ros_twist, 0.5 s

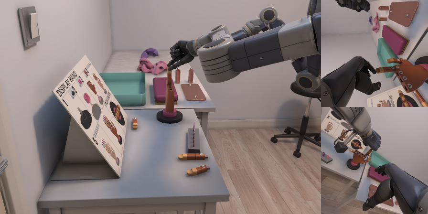R 400 -301 221, 19 5 -98, 95 25 20, 96, tips 15 -12 123, 21 106 124, 4 106 125, -13 107 122, -28 104 102. L 592 -157 217, 74 29 -60, -41 91 -7, 16, tips 15 -25 125, 15 -68 125, 7 -44 74, -10 -40 66, -21 -39 60. Base. Camera 273 883 494, 30 -87 -38, -94 -33 0

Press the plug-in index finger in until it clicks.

right_twist: {linear: {x: 0.000, y: -0.001, z: 0.000}, angular: {x: 0.00, y: 0.00, z: 0.00}}
right_gripper: {position: 0.096}
right_thumb: {thumb_x: 0.000, thumb_y: 0.000, thumb_z: 0.000}
right_index: {index_x: 0.000, index_y: 0.000, index_z: 0.000}
right_middle: {middle_x: 0.000, middle_y: 0.000, middle_z: 0.000}
right_ring: {ring_x: 0.000, ring_y: 0.000, ring_z: 0.000}
right_little: {little_x: 0.000, little_y: 0.000, little_z: 0.000}
left_twist: {linear: {x: -0.058, y: 0.093, z: 0.018}, angular: {x: -0.15, y: 0.29, z: 0.03}}
left_gripper: {position: 0.017}
left_thumb: {thumb_x: 0.000, thumb_y: 0.000, thumb_z: 0.000}
left_index: {index_x: 0.001, index_y: -0.005, index_z: 0.001}
left_middle: {middle_x: 0.000, middle_y: 0.000, middle_z: 0.000}
left_ring: {ring_x: 0.000, ring_y: 0.000, ring_z: 0.000}
left_little: {little_x: 0.000, little_y: 0.000, little_z: 0.000}
cmd_vel: {linear: {x: 0.000, y: 0.000}, angular: {z: 0.000}}
